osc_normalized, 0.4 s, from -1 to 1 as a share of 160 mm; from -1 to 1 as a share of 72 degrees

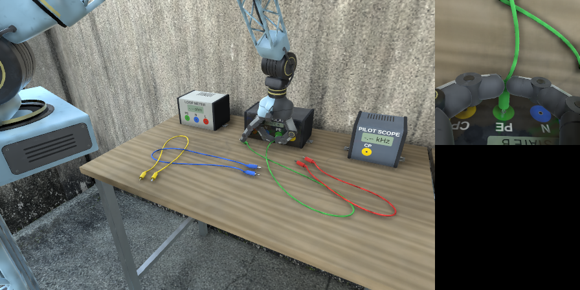R 757 -147 35, 5 5 -100, -31 95 3, 1, tips 0 -16 158, 30 107 170, 0 9 161, -30 107 170. Camera 15 -661 489, 60 66 -46, 72 -69 -5

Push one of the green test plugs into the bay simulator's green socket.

[0.005, 0.012, 0.006, 0.000, -0.002, 0.039, 1.00, 0.000, 0.000, 0.000, 0.000, -0.013, 0.006, 0.000, -0.008, -0.001, 0.000, -0.018, 0.011]
